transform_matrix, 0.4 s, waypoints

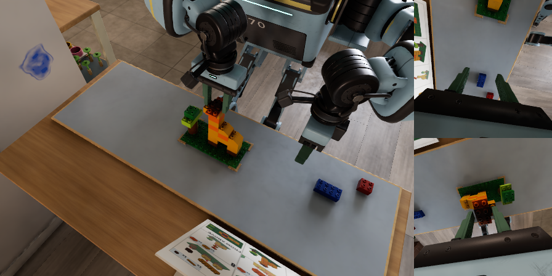R 498 37 188, -1 0 -100, 1 -100 0, 41. L 487 270 166, 1 0 -100, -100 -1 -1, 60. Base. Camera 877 240 660, -49 -29 -82, -53 85 1
right matrix: 1.000 0.008 -0.007 0.498 0.008 -1.000 -0.005 0.037 -0.007 0.005 -1.000 0.188; gripper: 0.041
left matrix: 0.007 -1.000 0.008 0.487 -1.000 -0.007 -0.002 0.270 0.002 -0.008 -1.000 0.166; gripper: 0.060
base: 0.000 0.000 0.000

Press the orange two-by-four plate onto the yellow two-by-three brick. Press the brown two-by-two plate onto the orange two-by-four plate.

right matrix: 1.000 0.008 -0.006 0.495 0.007 -1.000 -0.004 0.002 -0.006 0.004 -1.000 0.213; gripper: 0.080
left matrix: 0.008 -1.000 0.007 0.487 -1.000 -0.008 -0.002 0.270 0.002 -0.007 -1.000 0.166
